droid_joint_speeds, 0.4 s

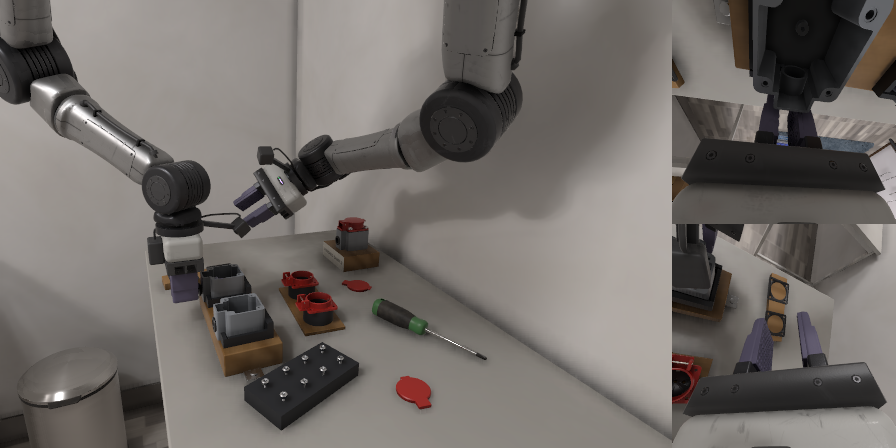R joints 27 7 -70 71 86 -57 -135, 317 128 150, -41 71 -58, 34 70 62, 30. L joints 23 36 -103 104 17 -65 48, 151 149 55, 0 0 -100, -71 -70 0, 13. Torso joints 629. Base. Camera -353 -271 372, 91 30 -30, 33 -94 4

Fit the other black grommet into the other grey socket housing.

[0.01, 0.01, 0.00, 0.00, 0.00, -0.01, 0.00, 0.68, 0.03, -0.07, 0.03, -0.05, 0.06, -0.02, -0.03, 0.86, 0.000, 0.000, 0.000, 0.000]
